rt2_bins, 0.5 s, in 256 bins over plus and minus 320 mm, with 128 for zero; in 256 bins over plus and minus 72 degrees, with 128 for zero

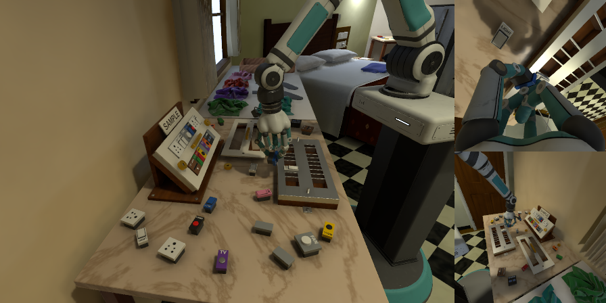R 520 41 883, -13 5 -99, -81 57 14, 24, tips 0 -29 147, -20 7 91, 8 13 147, -10 14 147, 14 4 117. Base. Camera 779 683 1294, -13 -85 -51, -98 17 -5

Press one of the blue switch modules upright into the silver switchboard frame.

0 159 138 108 149 113 60 240 128 128 128 128 128 128 128 128 128 128 128 128 128 128 128 128 128 128
